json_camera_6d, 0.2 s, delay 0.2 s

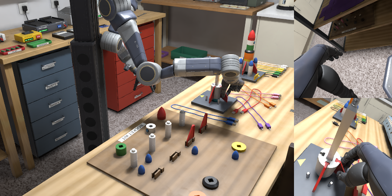R 338 -18 1288, -12 75 65, 64 -44 63, 1, tips 15 37 124, 24 53 126, 6 53 125, -10 43 56, -22 42 51. L -19 -53 1823, 1 89 45, -99 -5 12, 96, tips 15 12 123, 21 -106 124, 4 -106 125, -13 -107 122, -28 -104 102. Base. Camera 1428, -1 -89 -45
{"right": {"position": [0.338, -0.018, 1.288], "rotation": [-0.761, -0.491, 0.424, 0.637, -0.440, 0.632], "gripper": 0.001, "thumb": [0.015, 0.037, 0.124], "index": [0.024, 0.053, 0.126], "middle": [0.006, 0.053, 0.125], "ring": [-0.010, 0.043, 0.056], "little": [-0.022, 0.042, 0.051]}, "left": {"position": [-0.019, -0.053, 1.823], "rotation": [-0.131, 0.452, -0.882, -0.991, -0.050, 0.121], "gripper": 0.096, "thumb": [0.015, 0.012, 0.123], "index": [0.021, -0.106, 0.124], "middle": [0.004, -0.106, 0.125], "ring": [-0.013, -0.107, 0.122], "little": [-0.028, -0.104, 0.102]}, "base": [0.000, 0.000, 0.000]}

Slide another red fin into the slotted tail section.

{"right": {"position": [0.345, -0.021, 1.280], "rotation": [-0.760, -0.492, 0.424, 0.638, -0.439, 0.633], "gripper": 0.010, "thumb": [0.015, 0.032, 0.124], "index": [0.023, 0.058, 0.126], "middle": [0.006, 0.058, 0.126], "ring": [-0.010, 0.043, 0.056], "little": [-0.021, 0.042, 0.051]}, "left": {"position": [-0.019, -0.053, 1.823], "rotation": [-0.131, 0.453, -0.882, -0.991, -0.051, 0.121], "gripper": 0.096, "thumb": [0.015, 0.012, 0.123], "index": [0.021, -0.106, 0.124], "middle": [0.004, -0.106, 0.125], "ring": [-0.013, -0.107, 0.122], "little": [-0.028, -0.104, 0.102]}, "base": [0.000, 0.000, 0.000]}
